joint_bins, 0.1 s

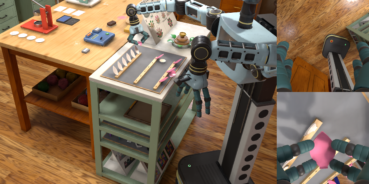R joints 80 79 -90 66 -80 95 -11, 387 -556 951, -22 19 -96, -97 3 23, 23, tips 19 -19 108, 19 20 109, -19 18 108, -19 -18 108. L joints -15 128 26 99 -53 91 -53, 431 348 1190, 0 0 -100, 24 -97 0, 112, tips 19 66 131, 19 -66 131, -19 -66 131, -19 66 131. Torso joints 737. Base. Camera 876 1212 1918, -22 -78 -59, -97 25 3

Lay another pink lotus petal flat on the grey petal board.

132 126 122 130 133 131 159 43 128 128 128 128 128 128 128 128 128 128 128 128 128 128 128 128 128 128 128 255 128 128 128 128 128 128 128 128 128 128 128 128 128 128 128 128
